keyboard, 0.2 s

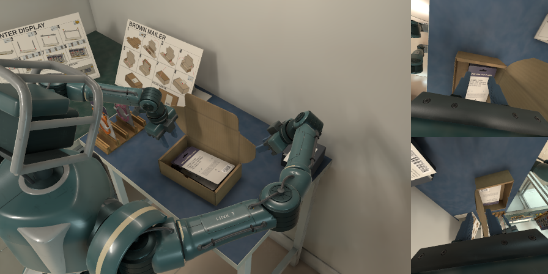R 140 929 859, -49 78 39, -61 1 -79, 29. L -169 1017 981, 18 98 10, 58 -19 79, 39. Base. Camera 1158, -3 72 70, 100 4 0

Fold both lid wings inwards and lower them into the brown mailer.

L> a19 r25 w34 k6 e1 l4
